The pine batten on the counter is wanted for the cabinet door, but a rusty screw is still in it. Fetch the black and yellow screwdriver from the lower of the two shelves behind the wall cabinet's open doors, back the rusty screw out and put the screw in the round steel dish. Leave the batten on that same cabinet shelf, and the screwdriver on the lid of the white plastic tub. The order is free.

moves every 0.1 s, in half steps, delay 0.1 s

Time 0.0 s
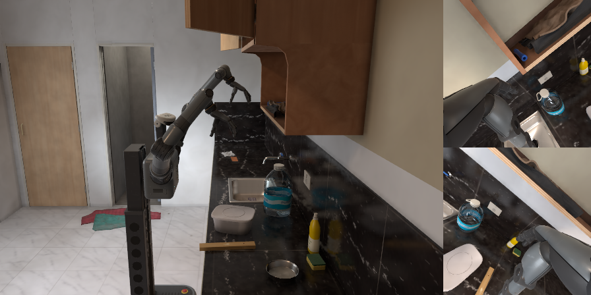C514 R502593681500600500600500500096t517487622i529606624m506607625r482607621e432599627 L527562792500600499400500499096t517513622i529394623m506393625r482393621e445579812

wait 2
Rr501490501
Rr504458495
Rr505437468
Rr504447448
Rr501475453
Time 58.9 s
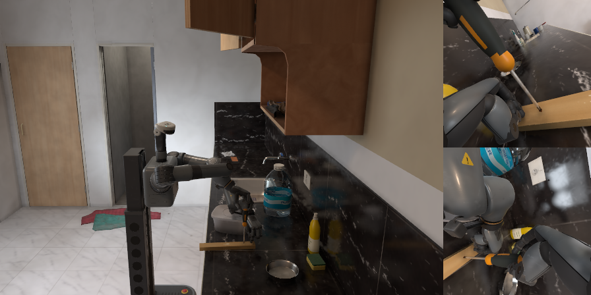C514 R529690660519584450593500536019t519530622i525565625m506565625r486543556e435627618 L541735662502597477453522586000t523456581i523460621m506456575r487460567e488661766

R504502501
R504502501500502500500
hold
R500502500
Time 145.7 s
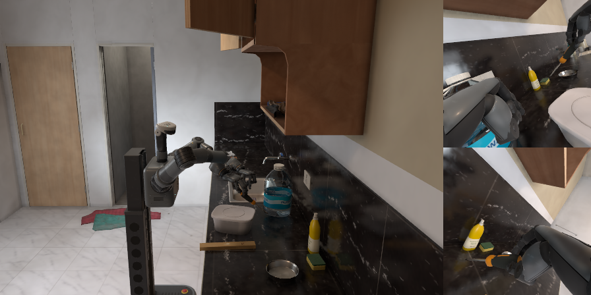C514 R527674680544586473547453425018t521530623i525564624m506564624r486543556e457612640 L544693761518584450424544547000t524457581i523453624m506456575r487460567e452644854

R450548552522516474500e541484568 L498486596494492500500
R447552555522516474500t502540479e538472592 L498490588494492500500
R446552556522516474500e536472612 L497494571496494502500e466498510
R444552558522516474500e531478626 L498498547497496503500e478508509
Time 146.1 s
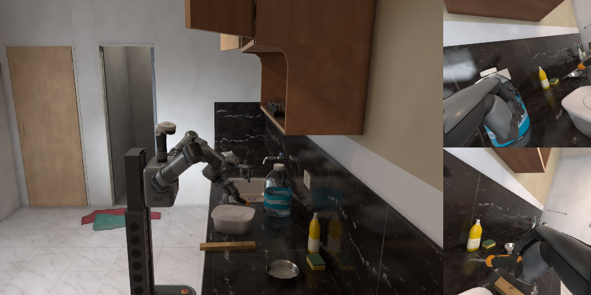C514 R516686693559578480525459412018t520530623i525564624m506564624r486543556e468607661 L544690783522582447421547539000t524457581i523453624m506456575r487460567e439635856

R446554556522516474500e523488635 L498500523
R446554553522516474500e513498642
R446554553522516474500e506512638 L500500497
R447554552522516474500e508530621
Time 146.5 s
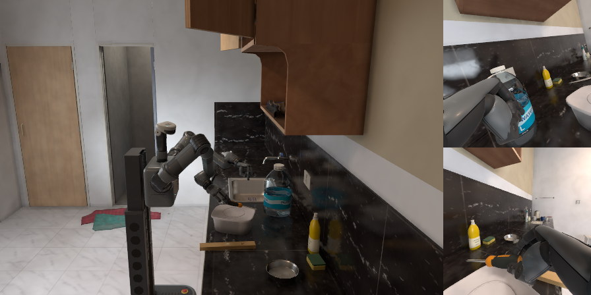C514 R505697706572567484507470405018t520530623i525564624m506564624r486543556e471607691 L544689788522581446420547538000t524457581i523453624m506456575r487460567e437636857

R454552547519514477500e500536606
R468548535515510484500e499536581
R485540519508504491500e509534544
R497532506e520534513
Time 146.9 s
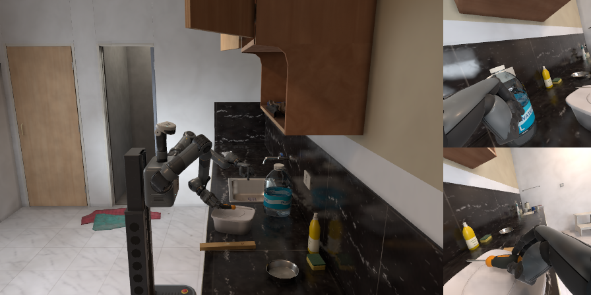C514 R496708715581557484494481402018t520530623i525564624m506564624r486543556e472615709 L544690788522581446420547538000t524457581i523453624m506456575r487460567e437636857

R501526499t503540480
R503520497t502534485i499484494m500480490
Rt501529488i499487495m500483492
Ri499486495
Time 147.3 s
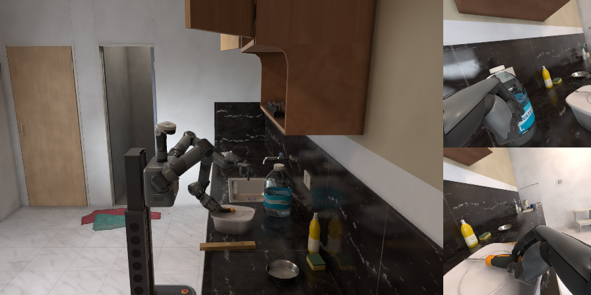C514 R497713715581557485494482402018t520530623i525564624m506564624r486543556e475619710 L544690788522582446420547538000t524457581i523453624m506456575r487460567e437636857

Rt502535484i499484494m500480490
Rt501532486i499486495m500482491 L501500499
Rt502535484i499484494m500480490
Rt502538481i499482493m500478489
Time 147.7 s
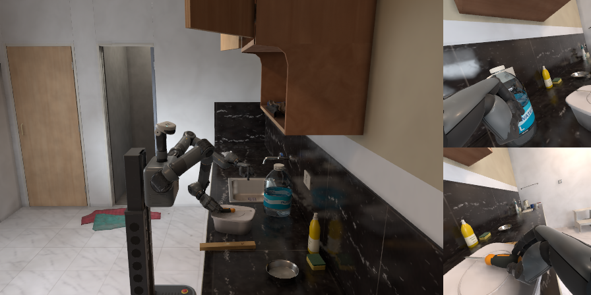C514 R497713715581557485494482402018t520529623i525564624m506564624r486543556e475619710 L544689788522581446420547538000t524457581i523453624m506456575r487460567e437636857

Rt503541479i498481493m500477488 L500498500
hold
R500502500
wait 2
R500504500
R500508500
hold
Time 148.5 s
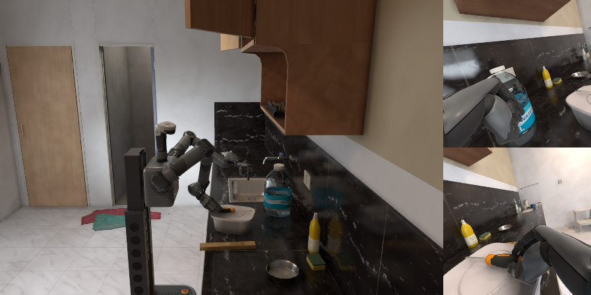C514 R497713715581556485494482402018t520530623i525564624m506564624r486543556e475619710 L544689788522581446420547538000t524457581i523453624m506456575r487460567e437636857

R501510499t502532487i499485495m500482492 L501500499
Rt500511497i500495499m500493498
Rt500499500i500501500m500501500
Rt499499500i500501500m500501500
